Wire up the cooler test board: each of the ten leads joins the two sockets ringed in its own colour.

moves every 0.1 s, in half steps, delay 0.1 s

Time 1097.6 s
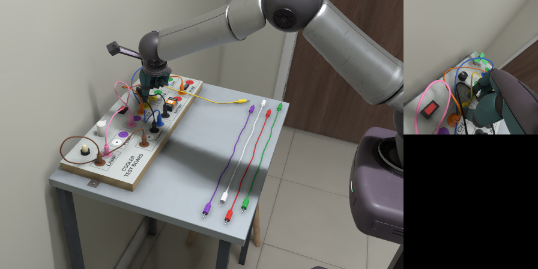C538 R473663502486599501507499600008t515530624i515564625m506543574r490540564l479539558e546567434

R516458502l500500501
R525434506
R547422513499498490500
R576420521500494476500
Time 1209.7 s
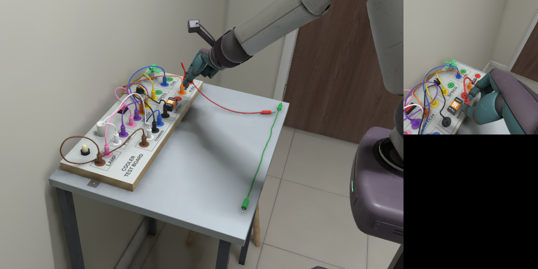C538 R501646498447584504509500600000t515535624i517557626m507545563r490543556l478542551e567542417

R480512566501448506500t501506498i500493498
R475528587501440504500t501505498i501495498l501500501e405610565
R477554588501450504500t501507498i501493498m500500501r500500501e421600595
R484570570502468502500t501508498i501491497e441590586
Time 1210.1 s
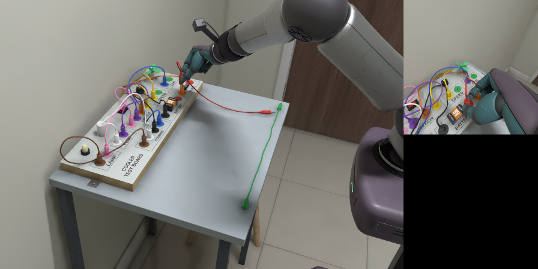C538 R498648505446583492486500599001t515535624i516557626m507545563r490543556l478542551e549560411

R492570541t501510497i502490496e459570557
R499558520500494502500t501511497i502488496m500500499r500501499e473552532
Rt500507498i501493498l500500499
R502516502t501505498i501495498
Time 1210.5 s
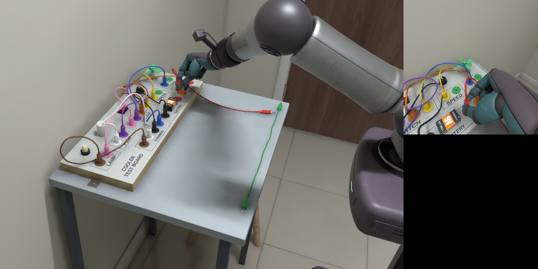C538 R495660514447583484472500596001t516535624i516557625m507545563r490543557l478542552e541572422

Ri501494498m499500501r500499501l500499501
hold
Rt500505499m500500502
hold
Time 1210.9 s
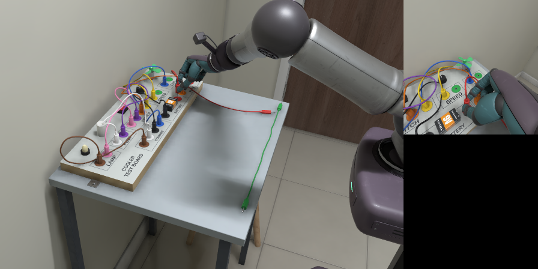C538 R495661514446583484472500596001t516535624i516557625m506545564r490542557l478541552e540574422

hold
hold
hold
hold
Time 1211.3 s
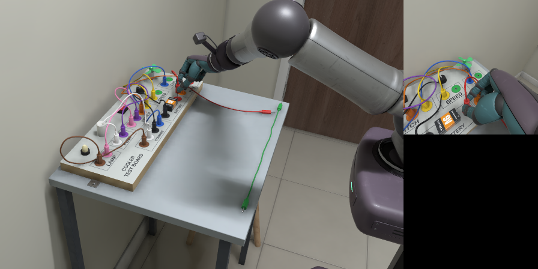C538 R495661514446583484472500596001t515534624i516557625m507545565r490542557l478541552e540574422

hold
hold
hold
hold
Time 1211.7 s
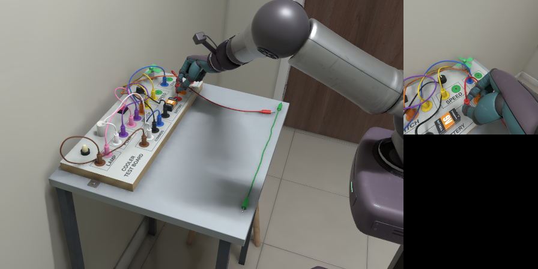C538 R495661514446583484472500596001t515534624i516557625m507545565r490542557l478541552e540574422

Rt500506498
R504502501t500507498i501493498
R504504501498500500500m500500499
R504508503496500499500
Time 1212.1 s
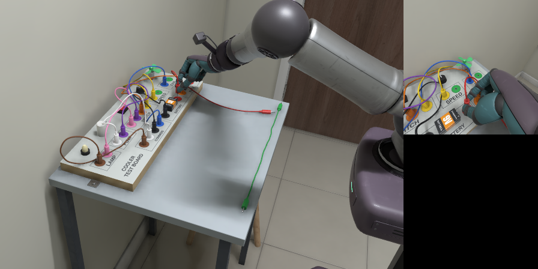C538 R495662514446583484472500596001t515535624i516557626m507545565r490542557l478541552e540574422

R504508503
R504508503496500499500
R504508501
R502508500
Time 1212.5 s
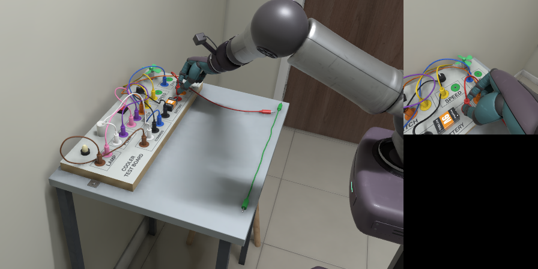C538 R496663515447583483472502596001t515535624i516557626m507545564r490542557l478541552e540574424

R502508500
R502510500
R502510498
R502512498
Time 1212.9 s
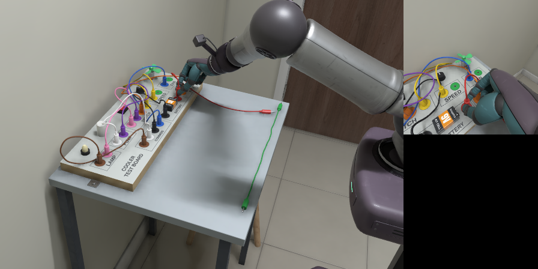C538 R496664515447583482472503596001t515535624i516557626m507545564r490542557l478541552e540575424

R502512498t501509498i502490497m500500499r500501499l500501499
R502512498t501511497i502489496
R502500500t501512496i502487495
Rt501514495i502485494
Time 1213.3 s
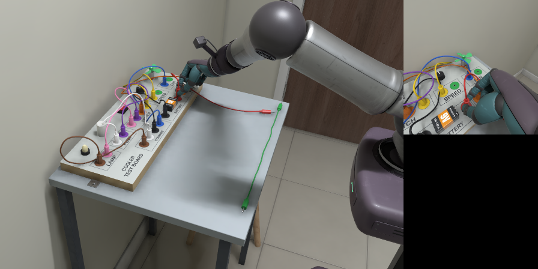C538 R496665515446583482472502596001t516535624i517556625m507545563r490543557l478542551e540576425

Rt500514495r499500499
hold
hold
hold
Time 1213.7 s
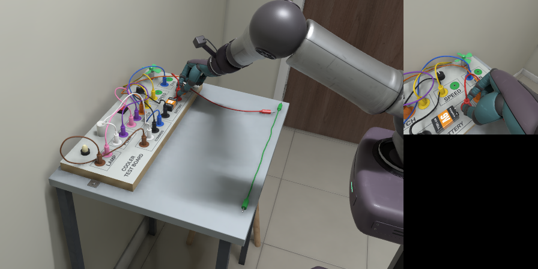C538 R496665515447583482472503596000t516535624i517556625m507545563r489543556l478542551e540575425

hold
R500500498t501517494i502483493
hold
hold
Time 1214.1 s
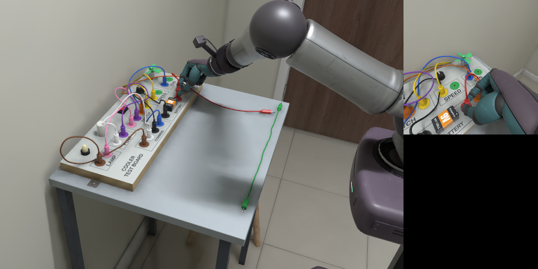C538 R496665515447583482472503596000t515535624i516556625m507545563r489543556l478542551e540575425

R500504500
R500508500
R500510500
R500512498
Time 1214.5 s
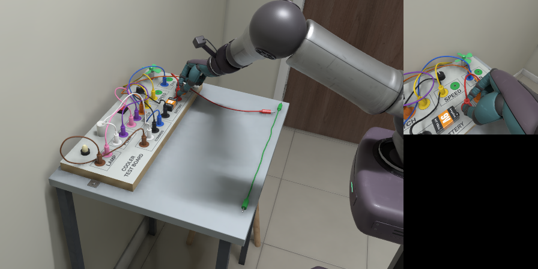C538 R496665515446583482472502596000t515535624i516556625m507545563r489543556l478542551e540575425

hold
hold
hold
hold
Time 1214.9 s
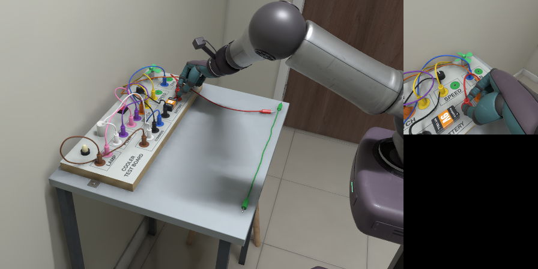C538 R495666515446583482472502596000t516535624i516556625m507545563r489543556l478542551e539576425

Re506488513
Re523462534
Re538442554
Re551434566
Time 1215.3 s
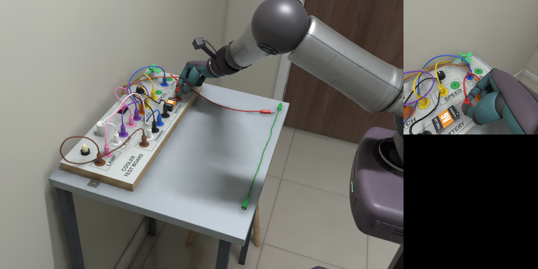C538 R495666515446583483472502596000t516535624i516556625m507545563r489543556l478542551e541574427

Re554436571
Re556444571
Re556452571
Re556460569
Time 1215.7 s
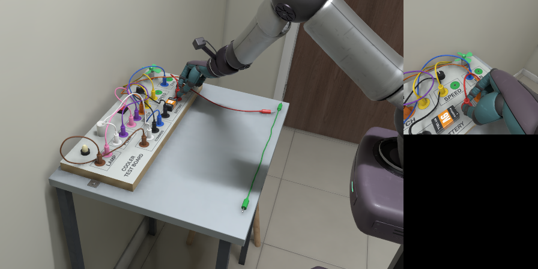C538 R495666515446582482472502596000t516535624i516556625m507545563r489543556l478542551e549563437

Re555468567
R502504498t501516495i503484494e548476558
R502502498t501510497i502491496m500500502r500500502l501499502e535486539
Rt500501499i500501499m499499508r500499504l501499503e519492521
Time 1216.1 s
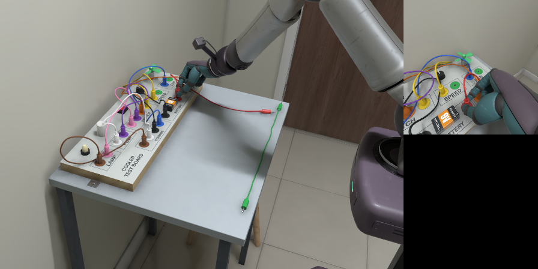C538 R495666515446583482472502596000t516535624i516556625m507545563r489543556l478542551e558557447

R502500498t499496500i499506500m499499509r501498509l501498507
R500496498501500496500i499506501
R498490498507500481500t499496501i499506501m500499504
R494482497511500465500t500499501m500500502l500500502
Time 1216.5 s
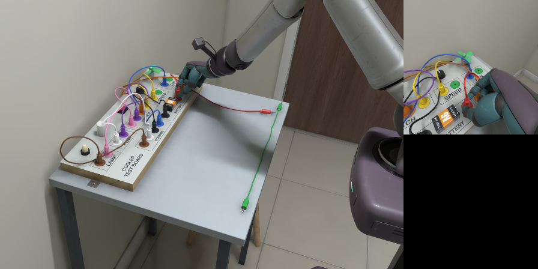C538 R495666515448583482472503596005t515532624i516561625m506544572r490541565l479539558e560556450

R490476497517498456500m500500502r500499501
R490470501519498452500
R490470501519498450500
R492474499517500454500i500499500
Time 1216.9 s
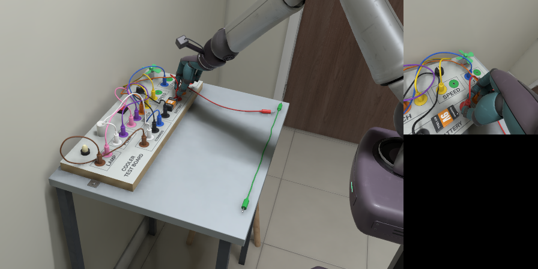C538 R495664514466593489472501596008t515531625i515564626m506543574r490540566l478540559e566552453

R497482495511500467500
hold
Ri500499500
R502498500500500498500
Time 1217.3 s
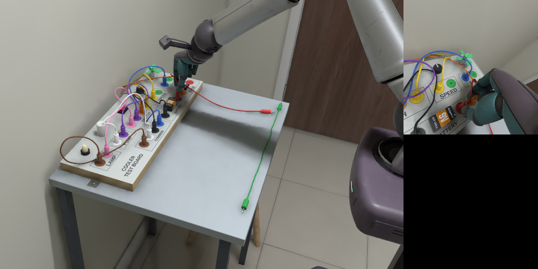C538 R494661514486599496472500596007t515531625i515563626m506543575r490540566l478540559e569552456

hold
R502500500
hold
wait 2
R504498499
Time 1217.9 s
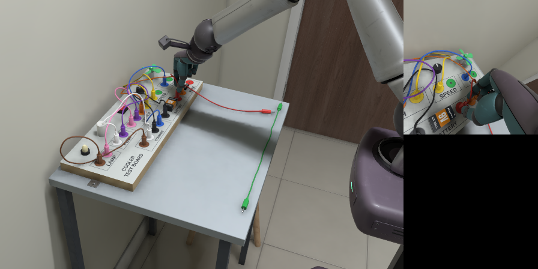C538 R494661514486599496472500596007t515531625i515563626m506543575r490540566l478540559e569552457

hold
hold
hold
R500500500t500504500i500496500
R500502500t500506500i501494500
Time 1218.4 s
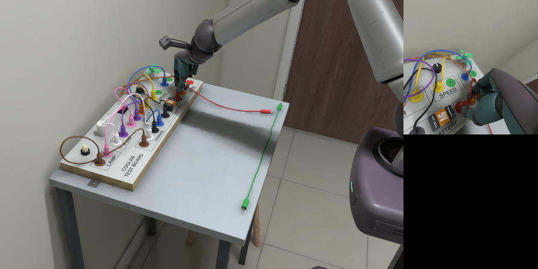C538 R495661514486599496472500596007t515531625i515562626m506543575r490540566l478540559e569551456

Rt500506500i501493500
Rt500506500i501493500
Rt500506499i501493499
R502500500t500503499i500496499
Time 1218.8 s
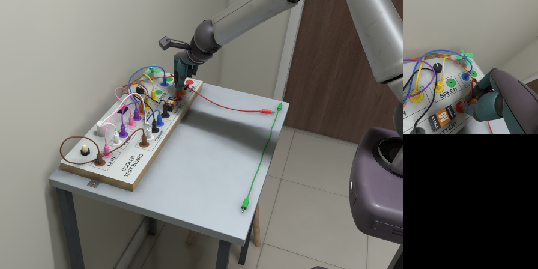C538 R494661514486599496472500596000t515538625i516555627m506543575r490540566l478540559e569552457

R502506500t500509497i501490497m500500498r500500499l501500499
R502512500t501513496i502486496m500500497r500500497l501500497
R502512498t501515495i502485494m500500497
R502512498m500500497r500500497l500500497
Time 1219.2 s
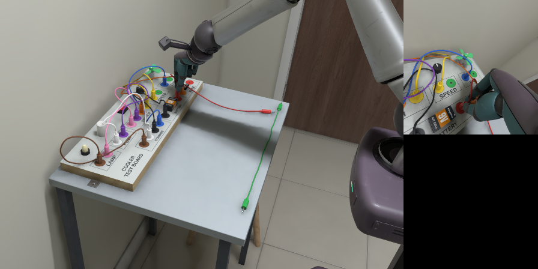C538 R494662515486599497472499596000t515538625i516553626m506543572r490540564l479540558e569552457

Ri502487495m500500497r500500497
Rt502518495i503487495m500500497r500500497l500500498
Rm500500497r500500497l500501498
hold
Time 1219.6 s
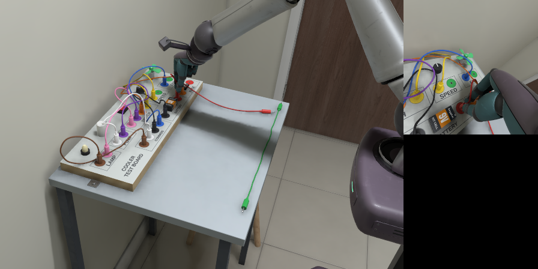C538 R494662515486599497472499596000t515536625i517550625m506544569r491540561l479540555e568552457

Rt501520494i500486494m500500497r500501497l500501498
R504510501
R504512503t502517495i500484494m500500497l500501498
R504518503m500501498r499501499
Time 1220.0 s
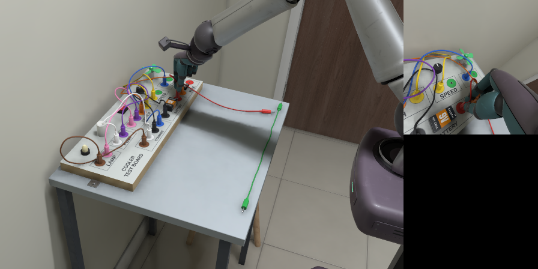C538 R494662515486599496472499596000t513539625i516553626m506544565r491541558l479541552e568552457

R504526503
R504532501
R504538501m500501499r500501499l500500499
R504542501
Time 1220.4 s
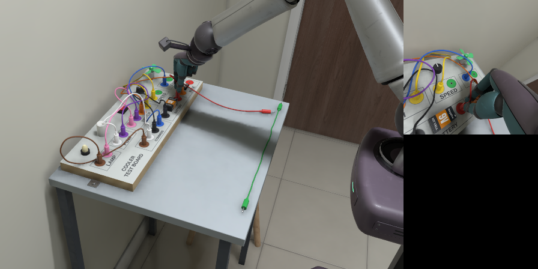C538 R494662515486599497472499596000t513538626i516552626m506545563r490541557l478542552e568553457

R502538500
R504540501
R504534503
R504518503
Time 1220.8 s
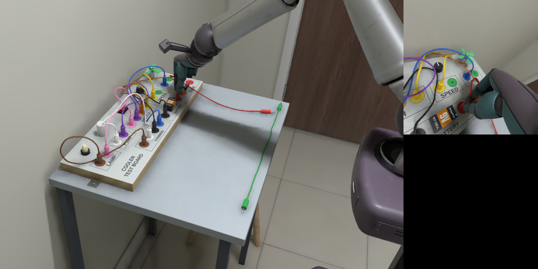C538 R494663515485599497472499596000t513537626i517552626m506545563r490542556l478542551e567553457

R504506503
R504504503
hold
hold
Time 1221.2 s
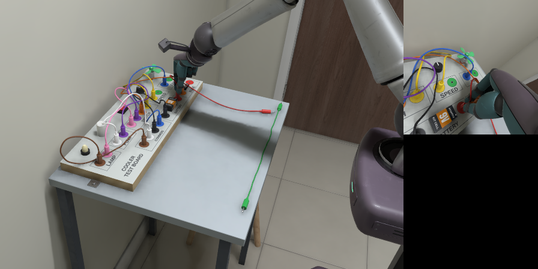C538 R494663515486599496472500596000t513537626i517551626m506545563r490542556l478542551e568553457

hold
R502498500500500500500
hold
hold
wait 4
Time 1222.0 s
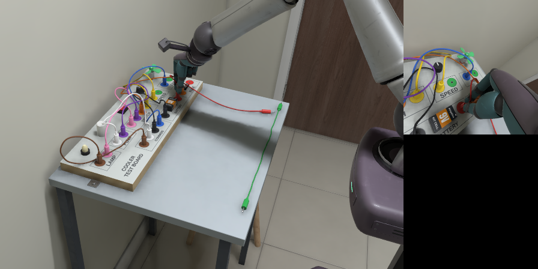C538 R494663515486599496472500596000t513537626i517551626m506545563r490542556l478542551e568553457

hold
Rr500501500
Rt503515495i502490496m500499502r500500501l500500501
Rt503504497i500501499m500498506r500499502l501497503
Rt502495498i498512501m500500508r500498506l501498507
Rt502494499i498512500m500500509l501498507
Rt502494499i498514498
Rt501497500i500506498r500500502
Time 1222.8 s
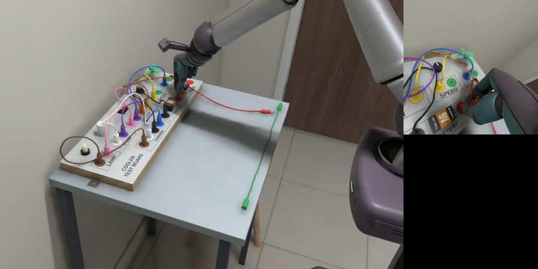C538 R494663515486599496472500596003t515533624i516558627m506544571r490540561l479539557e568553457

Rt500499500i500503500r500500502l500500501
R502498498i500500501r500500502
R502490498i500499500r500500502
R506478501r500500502
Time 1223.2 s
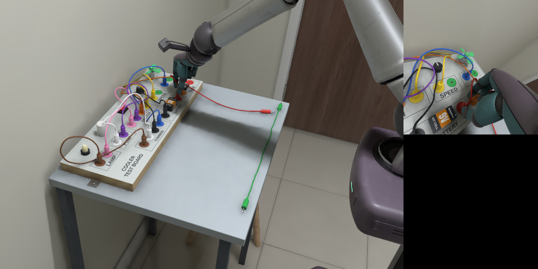C538 R494663515486599496472500596009t515530624i516564626m506544574r490540564l479539559e568553457

R512456500
R524434500500500498500
R549422497504504488500
R576422495508508473500
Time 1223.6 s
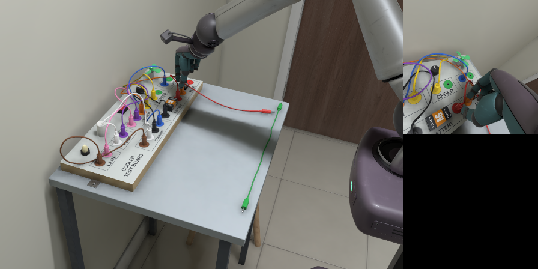C538 R496656515487599496472500596009t515530624i516563625m506544574r490540566l479539559e571550456

R600436491510512457500
R619454489512516443500e523470465
R629474489514518435500e508482471
R633490489514520431500e493496479
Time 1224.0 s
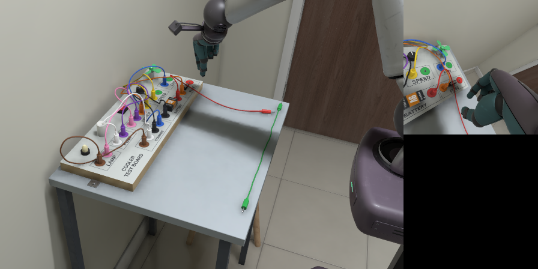C538 R513646514510599502478500598009t515530624i516563625m506544574r490540566l479539559e578542451

R633502491513520429500
R633514491511520427500
R628530493507520426500
R623544492507520424500
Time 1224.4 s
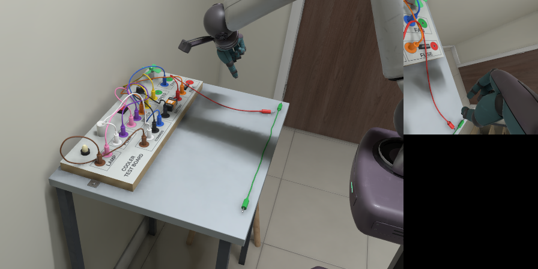C538 R536646513547588506489499599009t515530624i516563625m506544574r490540566l479539559e577542448

R612566494504520430500
R596586494503518436500
R571598496501512452500e421592539
R545602497501508468500e434588537
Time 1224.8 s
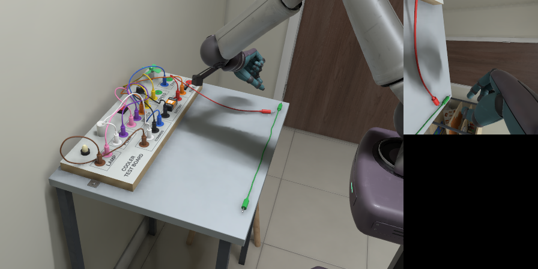C538 R554656512577564501500499600009t515530624i516563625m506544574r490540566l479539559e566551450

R524590500
R512574500
R506548499
hold
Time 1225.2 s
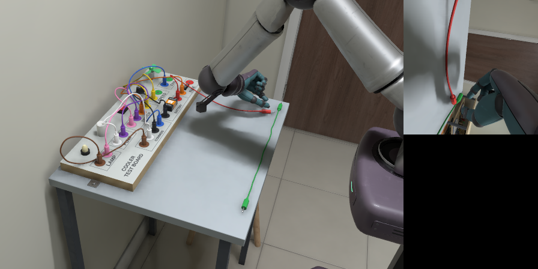C538 R559670512583556499502498600009t515530624i516563625m506544574r490540566l479539559e556564455

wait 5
R500498500
hold
hold
hold
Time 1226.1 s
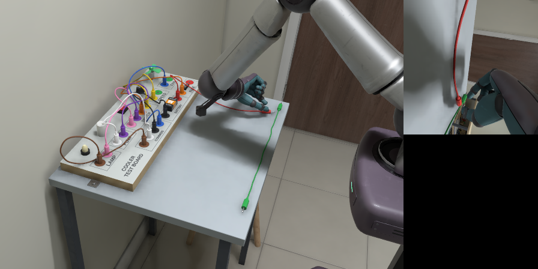C538 R559672512583556499502498600009t515530624i516563625m506544574r490540566l479539559e555566456

hold
R500502500
R500508498
R500512498
R500514498
R502514500
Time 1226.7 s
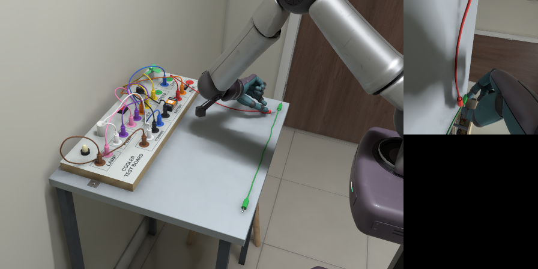C538 R558673512583556499502498600009t515530624i516563625m506544574r490540566l479539559e554567456

R502514500
R502514500
R502514498
R502512498
